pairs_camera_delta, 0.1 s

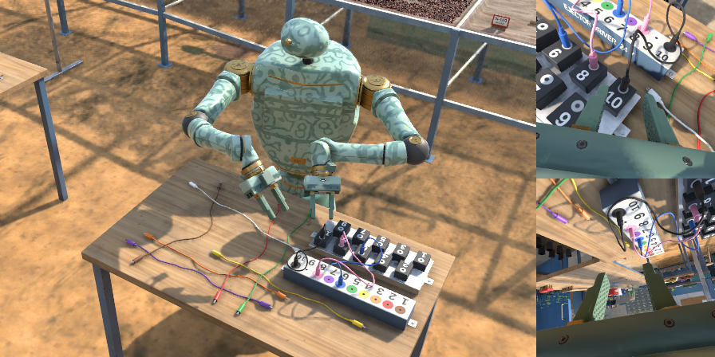R 28 93 1754, 51 86 -2, 71 -41 58, 44. L 168 114 1905, -2 96 -26, -100 -2 -1, 44. Base. Camera 1341, 4 -79 -61

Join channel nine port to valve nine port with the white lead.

R: position x=-10 y=-43 z=-12 rotation rx=+2.6 ry=-2.2 rz=+2.2 | L: position x=-10 y=-12 z=-7 rotation rx=+1.3 ry=+6.3 rz=-0.8 | base forward=+0 left=+0 turn_left=+0.0
